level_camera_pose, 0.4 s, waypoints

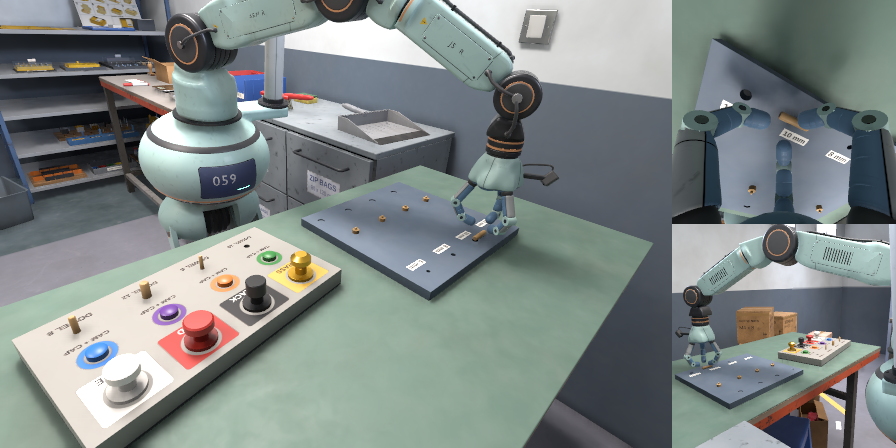R 308 346 654, 0 100 0, -72 0 -70, 33, tips 0 -24 132, 21 12 132, -22 12 132. Base. Camera 383, 2 47 88, 100 -4 0
R577587414500600500428500430033t500500500i500500500m500500500 B500500500

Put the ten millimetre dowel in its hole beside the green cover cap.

R577591413500600500428500430019t500507500i493497500m506497500
